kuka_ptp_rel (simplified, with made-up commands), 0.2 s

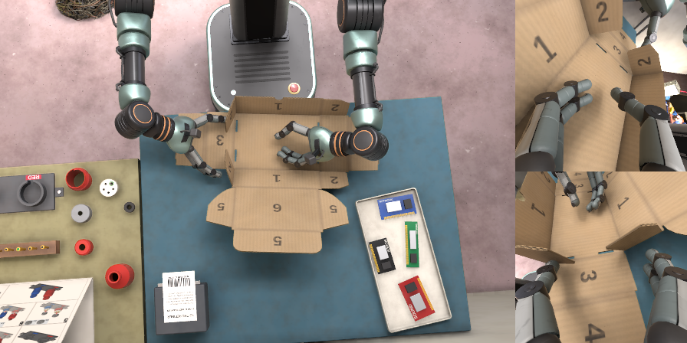R joints 6 15 96 63 -87 19, 490 -145 900, 18 75 -64, 97 -23 0, 125, tips 0 -71 146, 12 71 146, -12 71 146. L joints 22 -4 73 51 -102 39, 495 16 894, -17 -80 -57, -81 -22 54, 26, tips 0 23 145, 12 -21 147, -12 -20 146. Torso joints 767. Base. Camera 754 -64 2161, -15 1 -99, 7 100 0

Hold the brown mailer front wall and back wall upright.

R: PTP_REL {A1 0.72, A2 -0.33, A3 -1.39, A4 0.05, A5 -0.85, A6 -1.59}
R: GRIP(126.1)
R: SET_thumb({thumb_x 0.0, thumb_y -20.3, thumb_z -13.2})
R: SET_index({index_x 0.0, index_y 17.3, index_z -11.4})
R: SET_middle({middle_x 0.0, middle_y 17.4, middle_z -11.4})
L: GRIP(39.2)
L: SET_middle({middle_x 0.0, middle_y -1.2, middle_z 0.1})
